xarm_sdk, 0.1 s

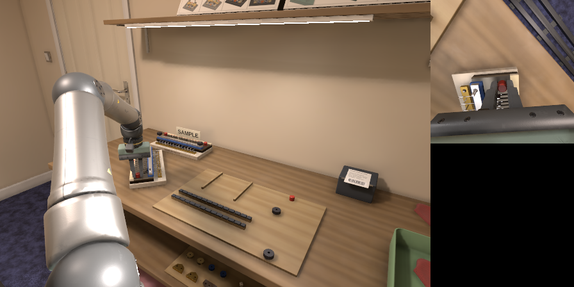R 491 468 855, 0 0 -100, -74 68 0, 17. Base. Camera -75 -264 1343, 77 51 -38, 55 -83 0
arm.set_servo_cartesian([491.0, 467.8, 855.2, -179.9, 0.1, -132.5])
arm.set_gripper_position(131)
base.move(0.0, 0.0, 0.0)

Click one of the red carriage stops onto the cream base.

arm.set_servo_cartesian([491.0, 467.8, 844.2, -179.8, -0.1, -132.6])
arm.set_gripper_position(0)
